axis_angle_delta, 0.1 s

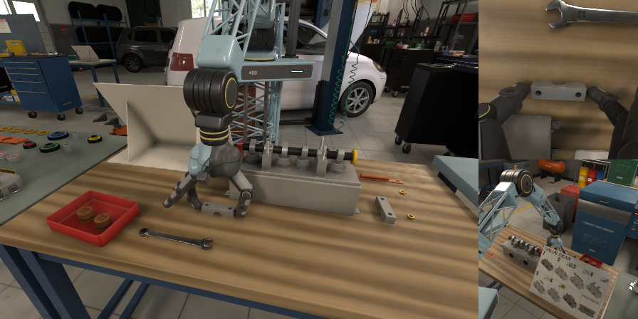R 765 -280 24, 0 0 -100, -40 -92 0, 90, tips 0 -57 176, 30 121 160, 0 56 178, -30 124 157. Base. Camera 1221 -312 394, -87 16 -47, 18 98 0

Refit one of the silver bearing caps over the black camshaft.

gripper: 7.3; thumb: 0.0 0.9 0.0; index: 0.0 0.4 -0.4; middle: 0.0 -1.0 0.0; ring: 0.0 0.1 -0.1
base: 0.0 0.0 0.0
